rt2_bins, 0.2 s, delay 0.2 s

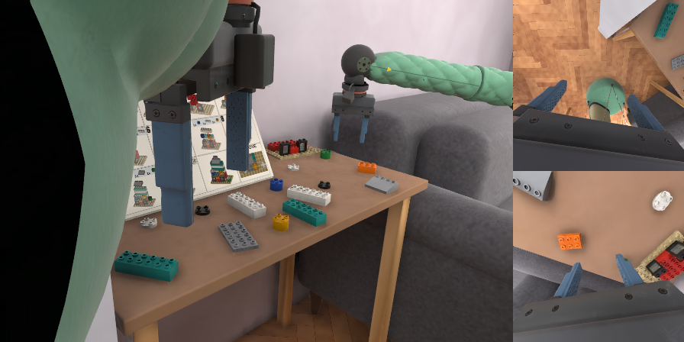R 707 -365 828, 5 -7 -100, 86 52 1, 62. L 406 434 995, 0 -1 -100, 41 -91 0, 110. Base. Camera 177 645 1113, 62 -71 -34, -75 -66 3

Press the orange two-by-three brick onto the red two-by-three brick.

0 120 127 117 129 128 127 112 128 128 128 128 128 128 0 128 128 128
